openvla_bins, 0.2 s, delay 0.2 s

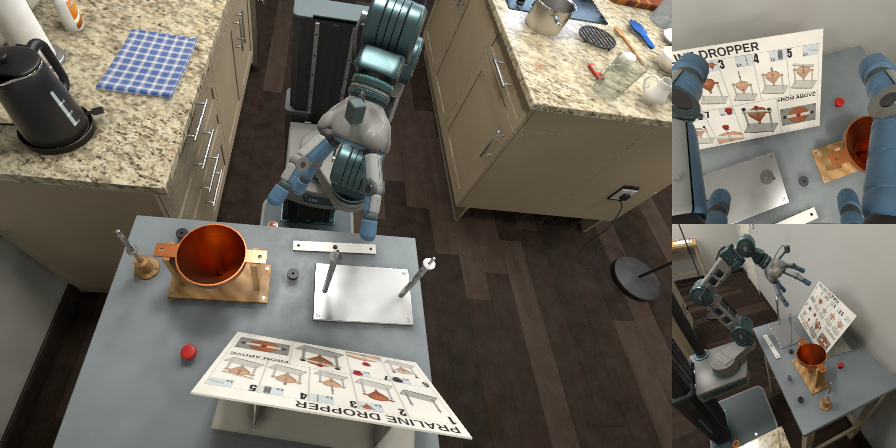R -9 -29 538, -33 91 23, -57 -39 73, 160, tips 0 -93 158, 93 0 158, 0 93 158, -93 0 158. Base. Camera 846, 14 -51 -85

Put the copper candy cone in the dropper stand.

115 133 137 147 107 123 255 128 128 128 128 128 128 128 128 128 128 128 128 128 128 128
